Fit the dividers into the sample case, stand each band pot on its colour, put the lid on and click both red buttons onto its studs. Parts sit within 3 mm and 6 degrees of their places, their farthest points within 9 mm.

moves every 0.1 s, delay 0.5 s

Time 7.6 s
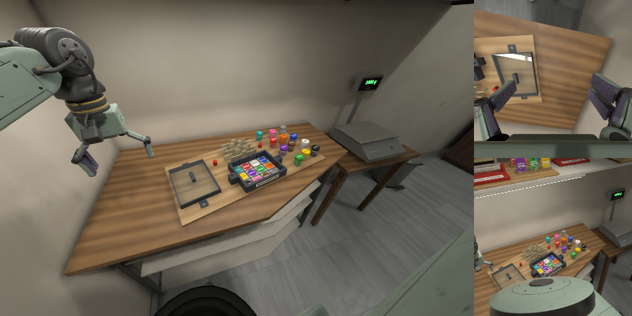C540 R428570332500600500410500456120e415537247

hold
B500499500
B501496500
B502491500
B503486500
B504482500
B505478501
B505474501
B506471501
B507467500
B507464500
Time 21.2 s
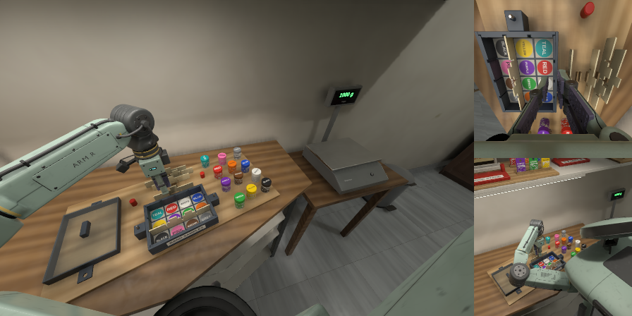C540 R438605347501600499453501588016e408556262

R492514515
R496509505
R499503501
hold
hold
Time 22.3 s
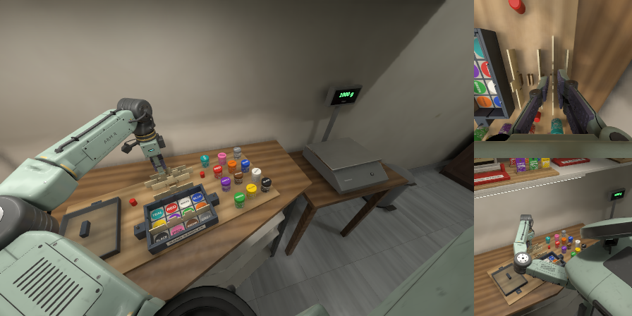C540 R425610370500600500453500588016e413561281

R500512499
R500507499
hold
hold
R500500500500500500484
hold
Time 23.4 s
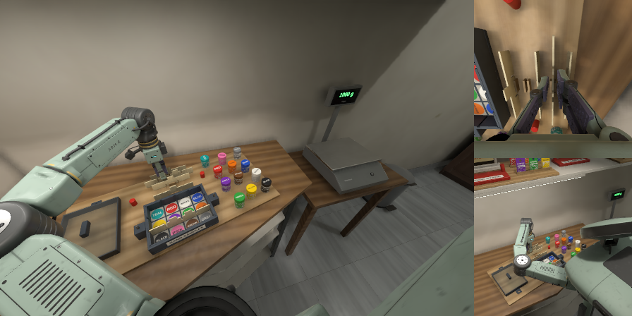C540 R425618370500600499452501588009e412565281

hold
R500489500e502490501
R500478500
R501469500
R501466499
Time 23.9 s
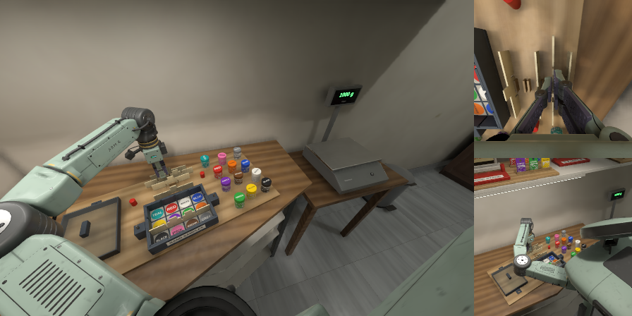C540 R425618370500600499452501588002e412565281

R507470488e501483490
R514478474e496485478
R520487462e492491468
R523494454e491494463
R525499452e492496461
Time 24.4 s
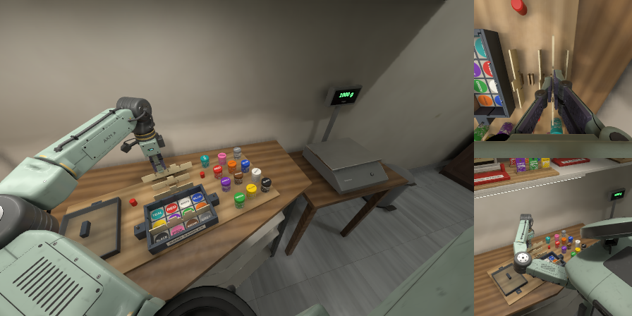C540 R425606370500600500452500588002e413559281

R526500451
R524503454
R521505460e496502470
R515508471e498502478
R509509483e498504487
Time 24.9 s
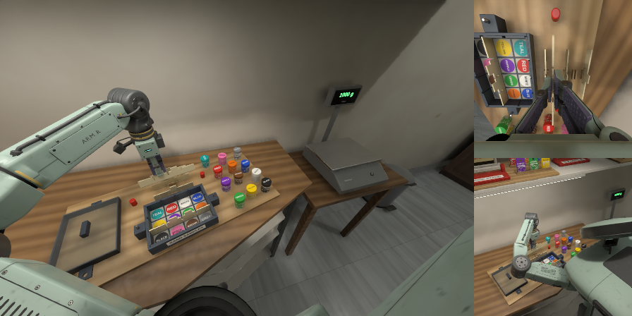C540 R436599350499600500452499588002e410553264

R504507493
R501503498
hold
hold
hold
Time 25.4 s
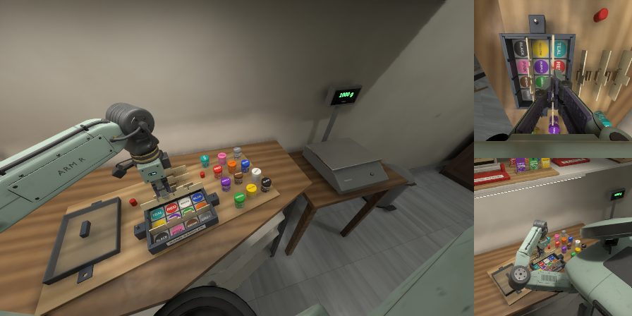C540 R445602331500600500452500588002e408554250

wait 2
R500506500
R500513499
R500516499
R500515500501501501500
R500517500e499505498
R500518500
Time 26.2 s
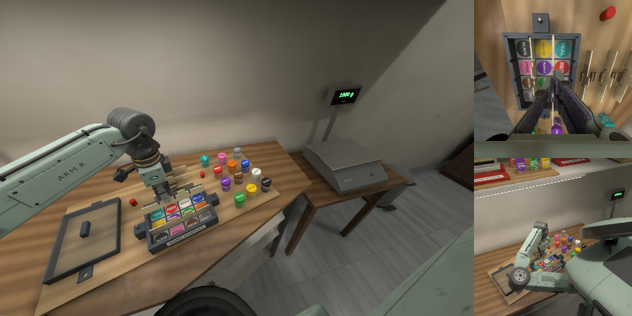C540 R445604331500600499452501588002e407555250

R500519500
R500517500
hold
R500502500
R500501500
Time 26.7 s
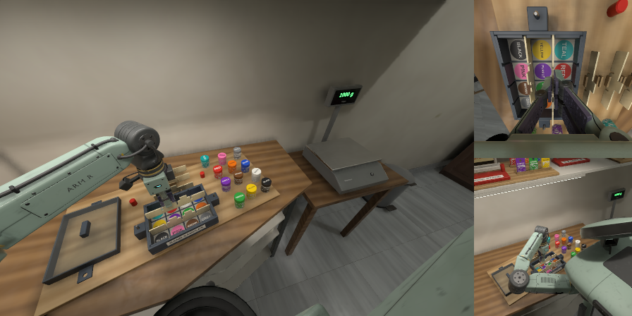C540 R445612331499600501453499588002e406559249

hold
hold
R500501500499500500510
hold
hold
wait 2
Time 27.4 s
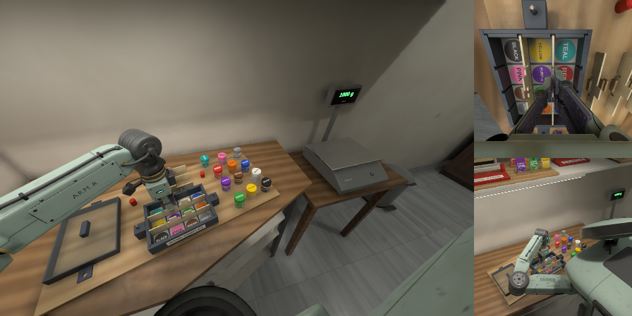C540 R445615331500600501453499588002e406561249

hold
hold
hold
R500489500
R500478502
R498474511e504484509
